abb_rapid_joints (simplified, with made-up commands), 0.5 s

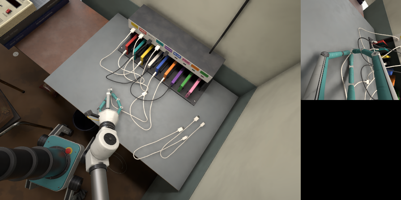R joints -37 50 -17 117 -24 -12 117, 415 -257 13, 77 33 -55, 59 -69 41, 7, tips 0 -9 198, 12 5 199, -5 4 198. Torso joints 466. Base. Camera 180 -464 841, 32 3 -95, 33 -94 8
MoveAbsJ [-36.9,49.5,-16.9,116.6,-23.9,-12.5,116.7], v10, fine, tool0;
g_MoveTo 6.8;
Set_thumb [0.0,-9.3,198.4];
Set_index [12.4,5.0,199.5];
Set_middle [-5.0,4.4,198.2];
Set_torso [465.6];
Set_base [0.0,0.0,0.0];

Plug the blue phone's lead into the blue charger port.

MoveAbsJ [-37.1,48.4,-16.2,116.9,-23.8,-14.5,117.1], v20, fine, tool0;
g_MoveTo 0.0;
Set_thumb [0.0,-6.3,197.4];
Set_index [2.7,1.6,196.6];
Set_middle [-1.9,1.2,196.6];
Set_base [0.1,0.0,0.0];
